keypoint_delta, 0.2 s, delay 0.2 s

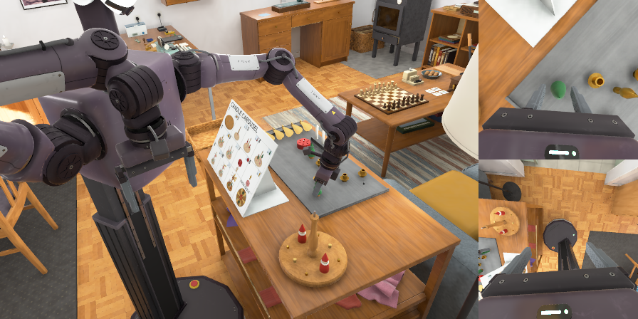R -183 409 498, 0 100 0, -85 0 -53, 110. L 220 827 967, -23 96 13, 47 -1 88, 50. Base. Camera 1651, -5 57 82, 100 9 0

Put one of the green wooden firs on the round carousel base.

R500500500 L496517503499500499499500499 B500500500
